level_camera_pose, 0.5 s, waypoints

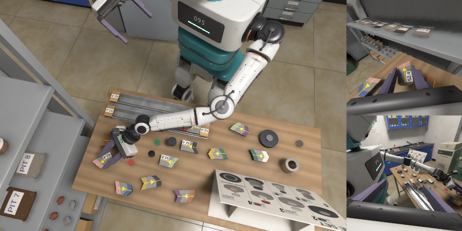R -152 678 660, 72 40 -56, -68 25 -69, 128. L -313 970 211, -70 59 -40, -49 0 87, 47. Base. Camera 1032, -2 92 39, 100 2 0
R462670415572540444432525431128 L422743303430559460451500587047 B500500500

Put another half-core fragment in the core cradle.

R462669415572540444432525431128 L446735314422559480475499597035
